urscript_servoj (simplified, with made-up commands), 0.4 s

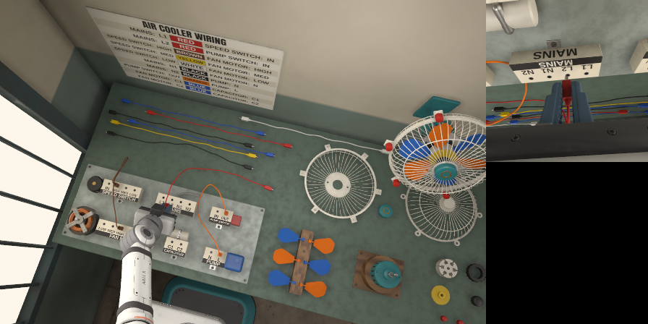R joints -29 -2 131 -36 27 58, 474 159 83, 53 -1 -84, 2 100 0, 11. Torso joints 353. Base. Camera 359 -116 1255, 26 6 -96, 24 -97 0
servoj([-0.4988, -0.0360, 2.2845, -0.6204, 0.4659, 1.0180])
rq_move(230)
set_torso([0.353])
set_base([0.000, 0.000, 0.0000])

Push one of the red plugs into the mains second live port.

servoj([-0.4976, -0.0184, 2.2852, -0.6402, 0.4512, 1.0409])
rq_move(255)
set_base([0.000, 0.000, 0.0001])
